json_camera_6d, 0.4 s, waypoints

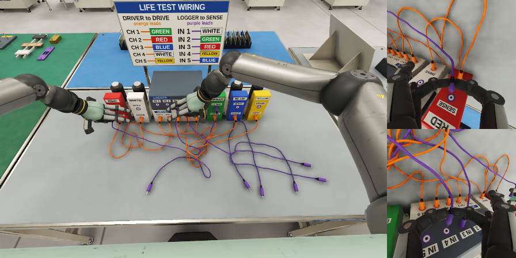R -31 -58 751, -46 41 79, -87 -3 -49, 5, tips 0 -14 129, 23 77 146, 0 9 130, -23 77 146. L -351 -40 769, 39 26 88, -92 21 34, 6, tips 0 14 129, 23 -78 145, 0 -10 131, -23 -78 145. Base. Head -2 53. Camera 692, 0 -60 -80
{"right": {"position": [-0.031, -0.058, 0.751], "rotation": [0.177, 0.910, -0.374, -0.869, -0.033, -0.493], "gripper": 0.005, "thumb": [0.000, -0.014, 0.129], "index": [0.023, 0.077, 0.146], "middle": [0.000, 0.009, 0.130], "ring": [-0.023, 0.077, 0.146]}, "left": {"position": [-0.351, -0.040, 0.769], "rotation": [0.095, 0.944, -0.316, -0.917, 0.207, 0.342], "gripper": 0.006, "thumb": [0.000, 0.014, 0.129], "index": [0.023, -0.078, 0.145], "middle": [0.000, -0.010, 0.131], "ring": [-0.023, -0.078, 0.145]}, "base": [0.000, 0.000, 0.000], "head": [-0.033, 0.927]}

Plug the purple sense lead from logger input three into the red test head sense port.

{"right": {"position": [-0.031, -0.059, 0.751], "rotation": [0.177, 0.910, -0.375, -0.870, -0.034, -0.493], "gripper": 0.000, "thumb": [0.000, -0.007, 0.125], "index": [0.023, 0.077, 0.146], "middle": [0.000, -0.004, 0.121], "ring": [-0.023, 0.076, 0.146]}, "left": {"position": [-0.351, -0.040, 0.769], "rotation": [0.094, 0.944, -0.317, -0.917, 0.206, 0.342], "gripper": 0.000, "thumb": [0.000, -0.002, 0.118], "index": [0.023, -0.078, 0.145], "middle": [0.000, 0.015, 0.113], "ring": [-0.023, -0.078, 0.145]}, "base": [0.000, 0.000, 0.000], "head": [-0.033, 0.926]}
